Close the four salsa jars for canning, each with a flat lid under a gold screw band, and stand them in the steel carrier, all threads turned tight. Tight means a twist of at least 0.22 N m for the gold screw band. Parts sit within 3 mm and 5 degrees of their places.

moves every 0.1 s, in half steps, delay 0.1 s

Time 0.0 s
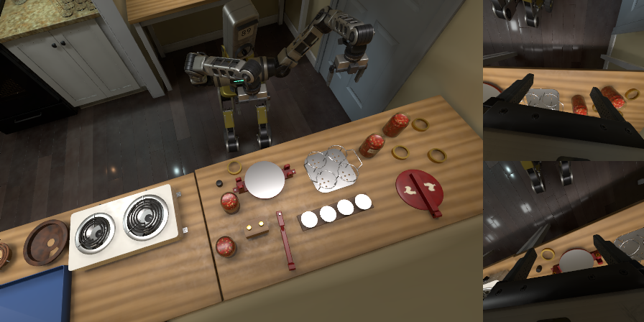C563 R493698408500600500600500508110e435664446 L590691434500600500600500509110e578663500

hold
R500496500 L500496500
R500488500e500488500 L500488500e500488500
R500476500e500474500 L500476500e501474502
R500466500e497462500 L500466500e501464502
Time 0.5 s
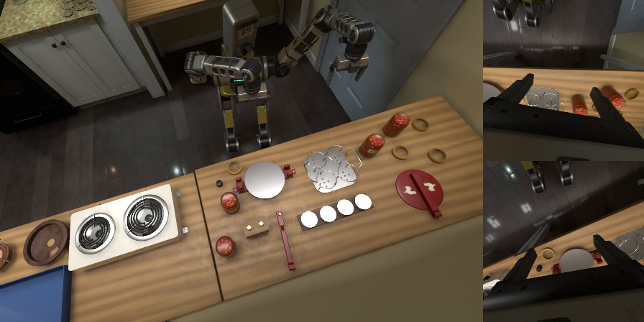C563 R493695408500600500600500508110e436662446 L590688434500600500600500509110e577660500

R500456500e500458500 L500458500e500458500
R500448500e503458500 L500448500e498456497
R500450500e504460502 L500450500e498456497
R500458500e501460502 L500458500e499458498
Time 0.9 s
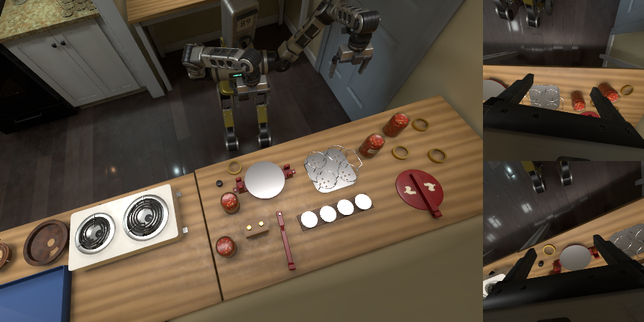C563 R493684408500600500600500508110e436652446 L590677434500600500600500509110e577651499

R500462500e500460500 L500462500e500460500
R500460500e500460500 L500460500e500460500
R500460500e500460500 L500458500e500460500
R500460500e500460500 L500458500e500460500
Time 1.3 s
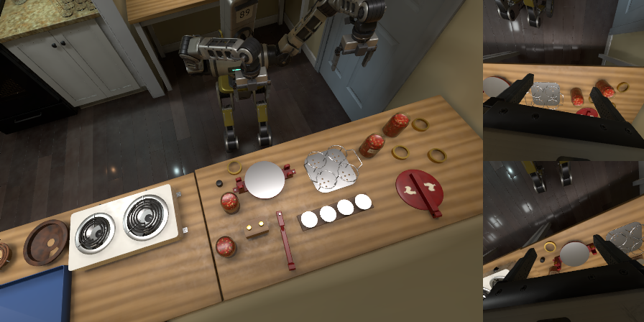C563 R493676408500600500600500508110e436645446 L590669434500600500600500509110e577644499

R500460500e500460500 L500460500e500460500
R500460500e500460500 L500462500e500460500
R500460500e500460500 L500462500e500460500
R500462500e499460498 L500464500e501460502
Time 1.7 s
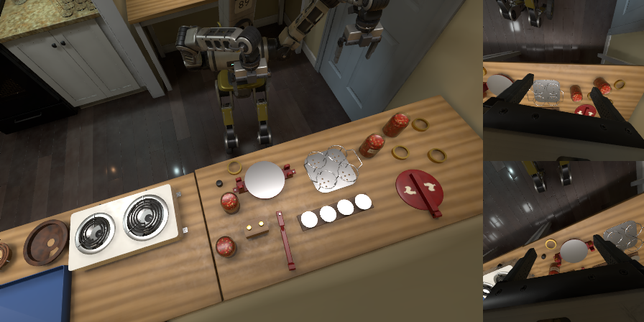C563 R493666408500600500600500508110e436634446 L590659434500600500600500509110e577633499

R500462500e500460500 L500460500e500460500
R500460500e500460500 L500460500e500460500
R500460500e500460500 L500460500e500460500
R500466500e497460500 L500466500e501462502
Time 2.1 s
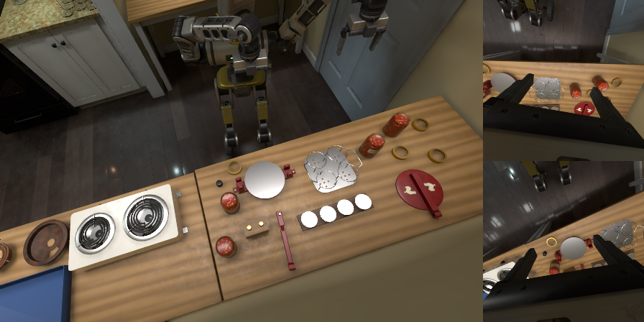C563 R493657408500600500600500508110e436625446 L590650434500600500600500509110e577624499

R500476500e493460497 L500474500e506464505
R500486500e496476498 L500486500e505480504
hold
hold
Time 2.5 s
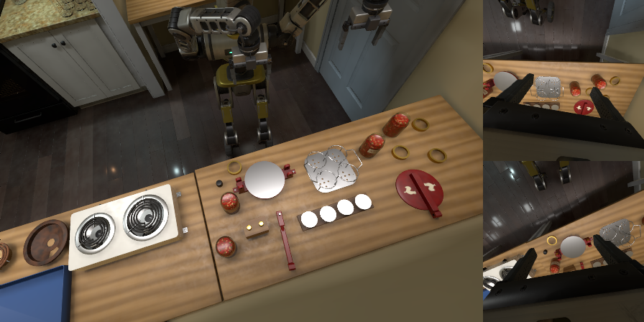C563 R493654408500600500600500508110e435620446 L590647434500600500600500509110e578619500

hold
hold
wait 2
L504500502
L507502507498500501500
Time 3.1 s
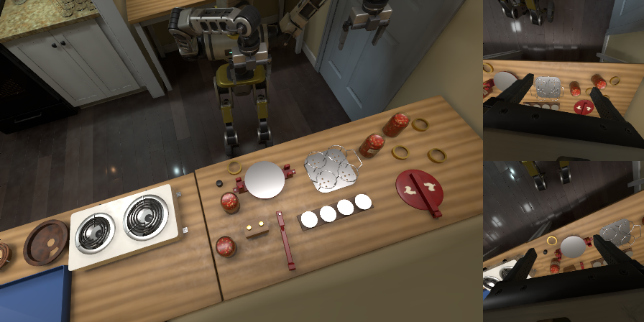C563 R493654408500600500600500508110e435620446 L590647434500600500600500509110e578619500

L514504512
L520506518497500502500
L524510520497498502500
L527512525496498501500
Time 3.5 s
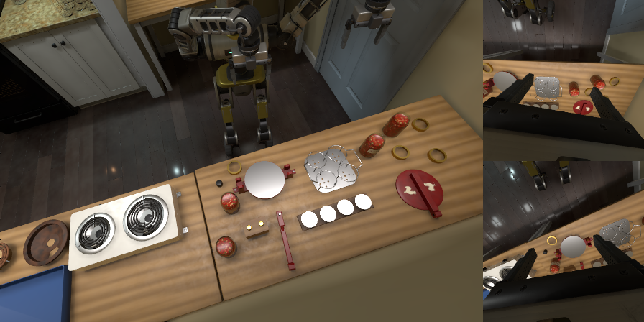C563 R493654408500600500600500508110e435620446 L593648437499600498600502509110e580621503

L529516528495500503500
L532522529493502505500e521524534
L533528530493502505500
L533532530493504505500
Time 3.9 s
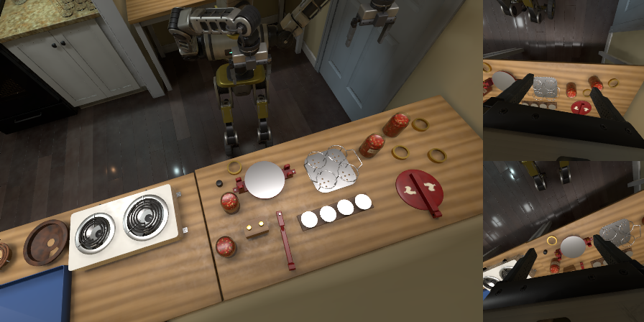C563 R493654408500600500600500508110e435620446 L600653443496600493600504508110e584626510

L531538527493506505500
L528544522493508505500
L521548517492510506500
L515552511492514506500e532562522
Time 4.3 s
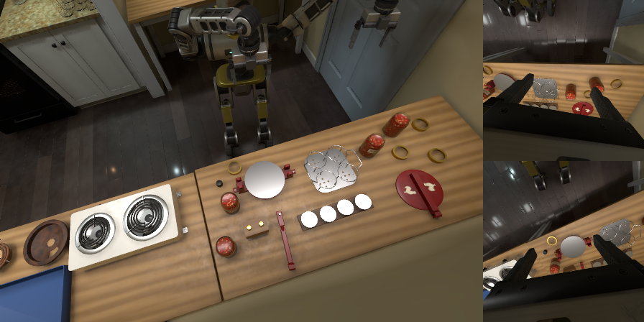C563 R493654408500600500600500508110e435620446 L607663449491599487600510502110e592639519

L508556501491518504500e534568513
L501556492490520502500e530568508
L492554481490522502500e528566498
L480554475492524506500e526566489
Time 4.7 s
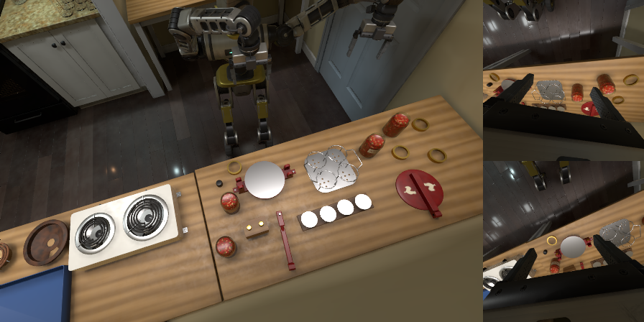C563 R493654408500600500600500508110e435620446 L608674449486597481599512488110e598651521

L466552472492522510500e523564484
L455548470494522512500e520560479
R500500500 L444542466495524511500e517552469
L437536461494526509500e516546460
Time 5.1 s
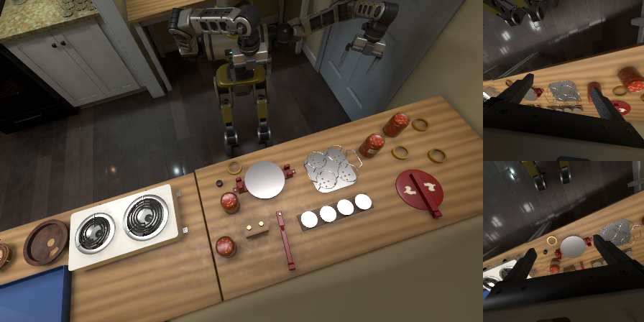C563 R493654408500600500600500508110e435620446 L598686441474594480593518467110e604667516

L431528460495528506500e514542454
L425518459492530503500e512530450
L422512462493532500500e508522448
L421506467493532497500e504514443
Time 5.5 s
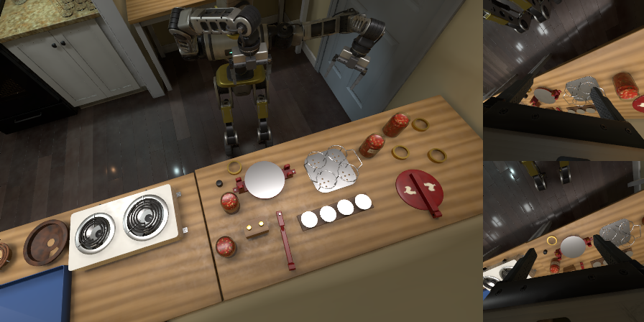C563 R493654408500600500600500508110e435620446 L583691433468593481584518449110e606674508

L421502477498530497500e500508444
Re497496500 L422500486500526497500e499496450
Re500502500 L424498492500524497500e496488456
L423494498501524494500e494482456
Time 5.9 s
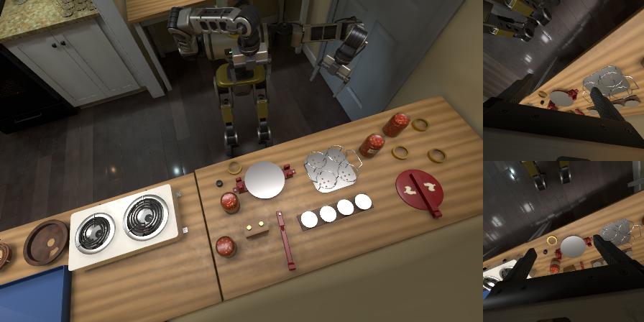C563 R493654408500600500600500508110e435619445 L567692428467593487571516432110e606675496

L433494502501522492500e492476457
L444496507503520491500e492474464
L452498512502518489500e490470468
L458498513502516486500e490464475
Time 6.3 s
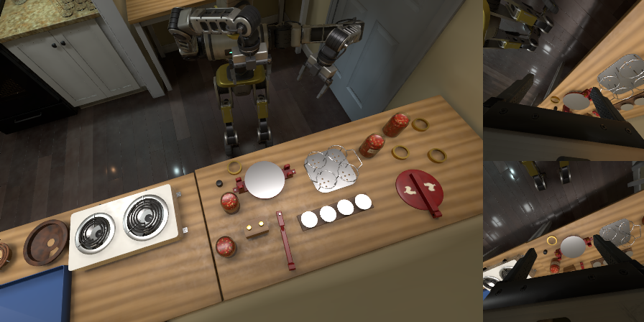C563 R493654408500600500600500508110e435620446 L551690430473596494559511420110e604669485

L464498515502514486500e488460479
L470498516502510486500e489462484
L477498516502508486500e490468485
L483500514502508486500e490470490
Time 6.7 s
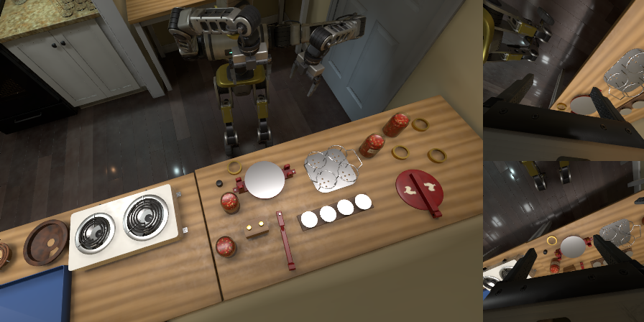C563 R493654408500600500600500508110e435620446 L544690433484599498553507415110e602660481

L488500514501506487500e489468495
L490500514501504487500e491470497
L495500513502504489500e492474499
L497502509500504490500e493478500
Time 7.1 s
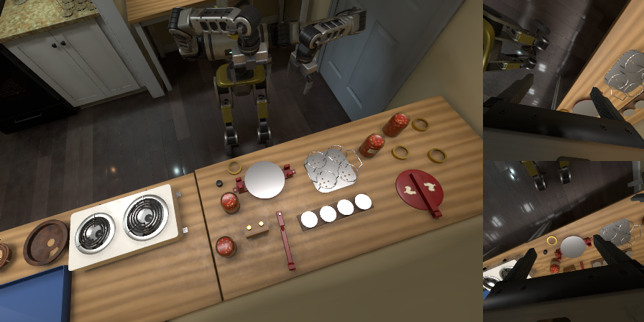C563 R493654408500600500600500508110e435620446 L542690436494600500550503413110e600654480

L499500508501502492500e493480500
L499500508501500494500
L499500506499500496500
L500500503
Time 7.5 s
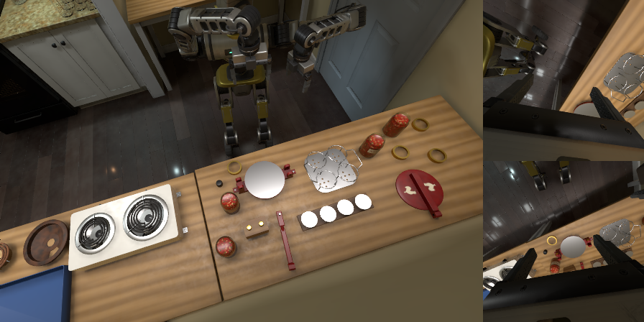C563 R493654408500600500600500508110e435620446 L542690438499600500549501413110e599651480

L500500500500500497500
L500500500
hold
hold
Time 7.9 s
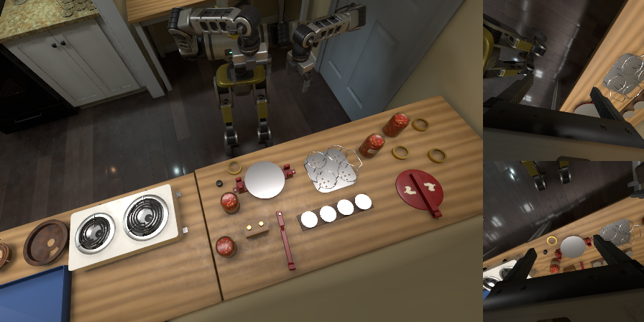C563 R493654408500600500600500508110e435620446 L542690438500600500549500413110e598650480

hold
Re498510490
Re493518480 Le499496506
Re493518476
Re496518476
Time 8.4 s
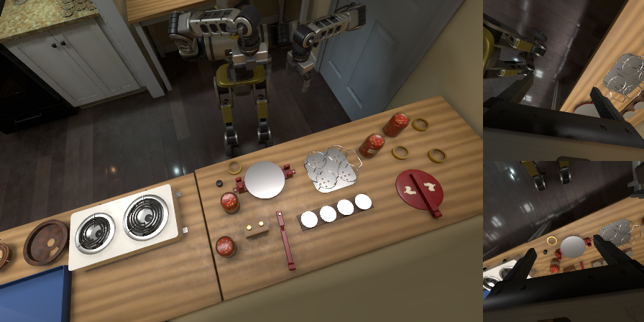C563 R493654408500600500600500508110e434623442 L542690438500600500549500413110e598650480

hold
hold
hold
hold
B500500504
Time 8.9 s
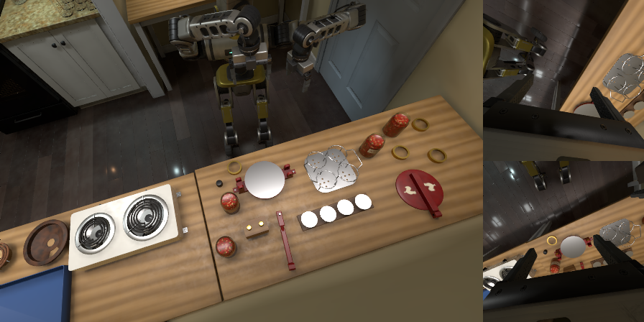C563 R493654408500600500600500508110e434624440 L542690438500600500549500413110e598650480

B500500511
B500500520
B500500529
R503500500 L501500502 B500500538
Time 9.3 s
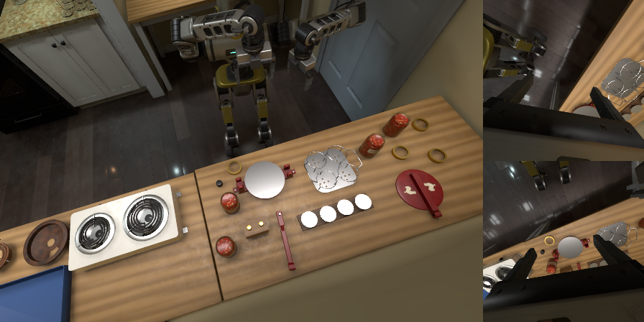C563 R499654409500600500599500514110e438624438 L545690442500600500554500416110e599650487

B500500545
B500500552
B500500558
B500500564
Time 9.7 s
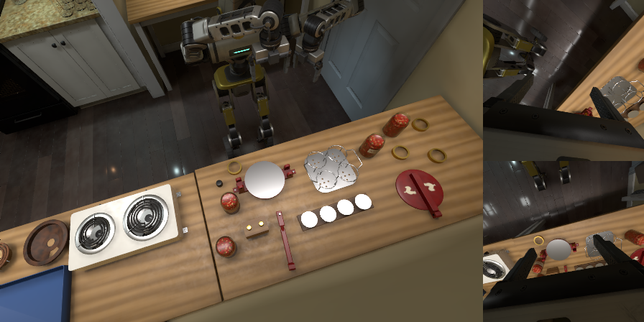C563 R515654414500600500596500530110e450624433 L555690454500600500566500425110e601650507

L501500502 B500500569
B500500573
B500500576
B500500578
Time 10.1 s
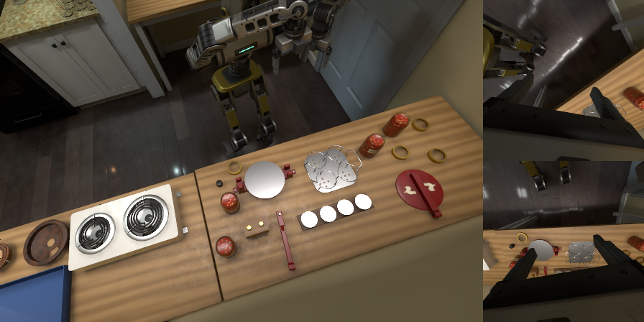C563 R534654425500600500586500550110e467624429 L565690473500600500581500442110e598650536

B500500579
R501500502 B500500580
B500500579
B500500577
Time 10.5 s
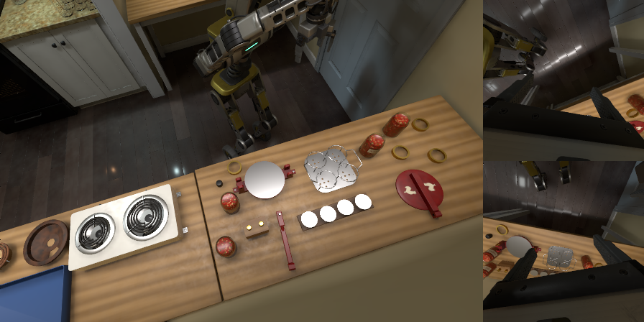C563 R551654440500600500574500568110e482624429 L570690493500600500592500461110e591650558

B500500575
B500500572
B500500567
R499500498 B500500561
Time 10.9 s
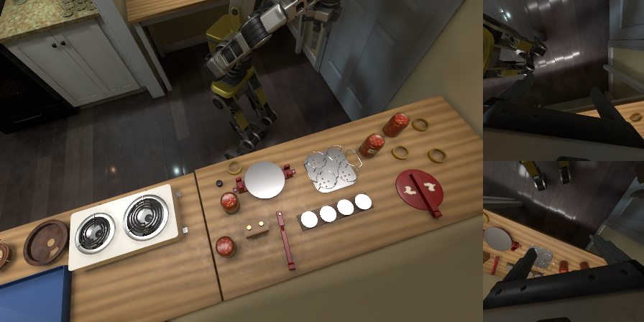C563 R565654462500600500554500584110e504624434 L571690518500600500599500486110e572650588

B500500556
B500500549
B500500542
L502500499 B500500534
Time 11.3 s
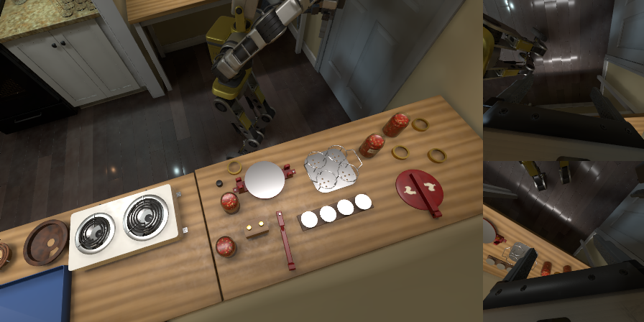C563 R571654475500600500542500591110e512624438 L568690531500600500600500500110e561650600

B500500526
B500500517
R500500497 L500500497 B500500508
B503500500
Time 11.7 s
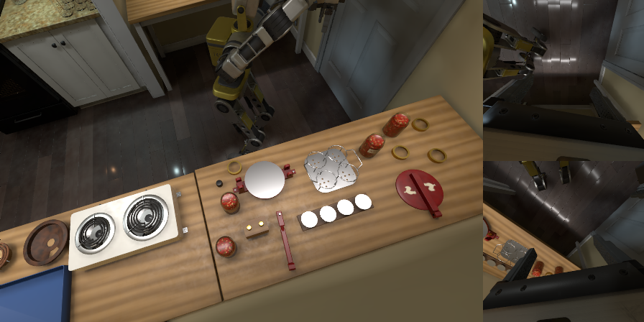C563 R573654482500600500535500594110e518624442 L567690538500600500600500507110e553650607

R499500498 B511500492
B522500484
B534499477
R505502497 B543499470
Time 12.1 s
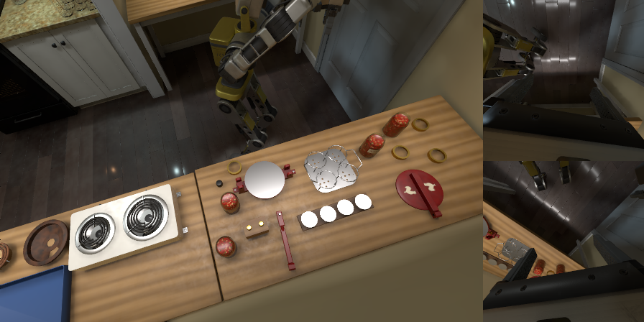C563 R580654474500600500539500592110e524624436 L576690530500600500600500502110e565650600

B551498465
R500500497 B557498461
L500500497 B562498457
B564498455
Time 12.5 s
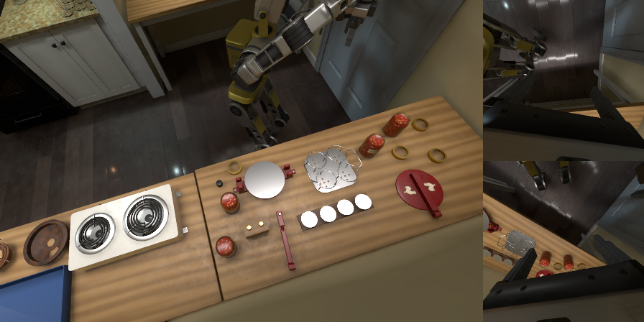C563 R595654455500600500548500588110e534624425 L598690511500600500600500492110e589650585

B564497455
B563497456
B559497459
B554498462
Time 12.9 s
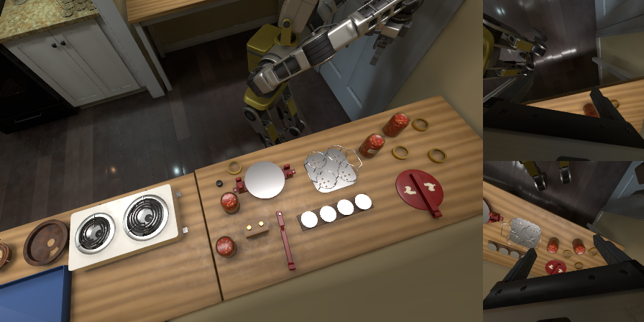C563 R615654423500600500561500579110e551624401 L626690479500600500597500477110e633650549

B547499467
B539499473
B529499480
B518500487
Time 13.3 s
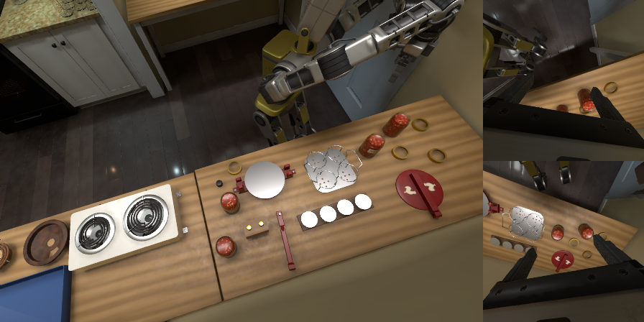C563 R623654406500600500567500574110e557624390 L638690460500600500595500469110e649650532

R498500504 L498500504 B507500494
hold
hold
hold
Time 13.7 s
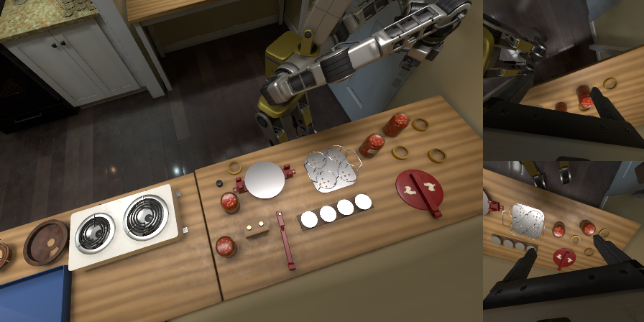C563 R624654403500600500569500573110e558624387 L640690457500600500595500468110e654650526

R502500499
hold
hold
R498510490500496500500
R496526473500490500500
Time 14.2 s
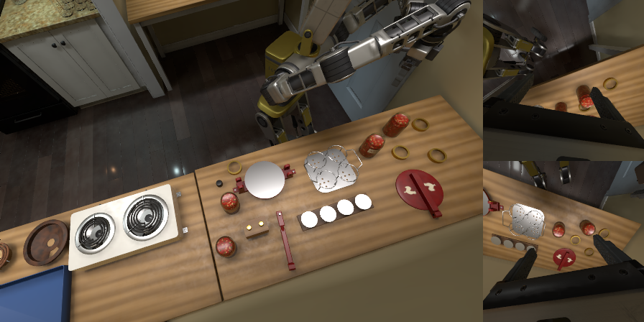C563 R624654403500600500568500573110e558624386 L640690457500600500595500468110e654650526

R492546450500480500500
R486562431500470500476
R483574419500460500500
R482580415500454500500e469538431
